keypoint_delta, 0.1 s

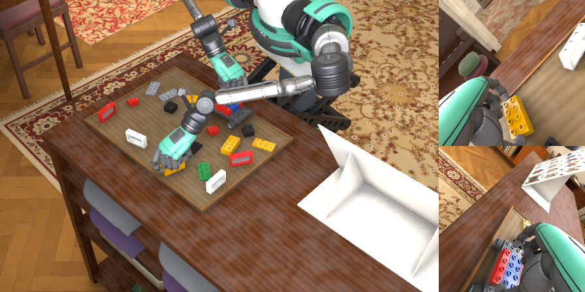R 31 1066 1311, -2 100 -2, 74 0 -67, 44, tips 15 6 121, 14 86 122, 6 44 68, -10 41 59, -22 40 53. L -141 1124 1063, 0 100 0, 85 0 53, 38, tips 15 -10 116, 15 -83 117, 6 -44 69, -10 -40 61, -21 -40 55. Base. Camera 1969, -1 70 71, 100 1 0

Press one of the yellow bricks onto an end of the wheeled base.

R499497499504500498497500504t500501500i501501499m500500505r500499504l500500504 L500501500488500492512500508t501489499i500512498m500500497r500500497l500500498
